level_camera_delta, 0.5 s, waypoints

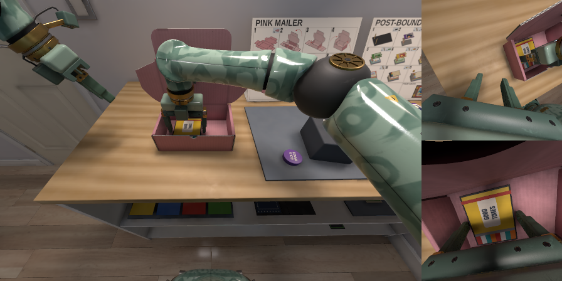R -79 330 344, -2 100 4, 100 2 0, 102. L -285 203 339, 31 93 21, 81 -14 -57, 40. Base. Head 0 49. Camera 1207, 0 75 66, 100 0 0

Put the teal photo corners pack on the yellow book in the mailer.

R538412484500500500500 L500500500 B500500500
